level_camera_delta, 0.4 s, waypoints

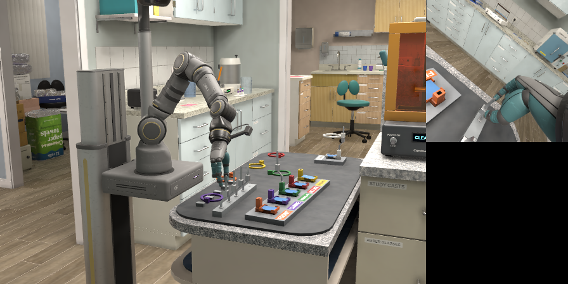R 26 372 1307, 16 98 -7, -41 0 -91, 15, tips 12 20 105, 12 59 106, 6 36 62. Base. Camera 481, 0 19 98, 100 1 0

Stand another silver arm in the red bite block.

R505531497500500500501t500500500i500500500m500500500 B500500500
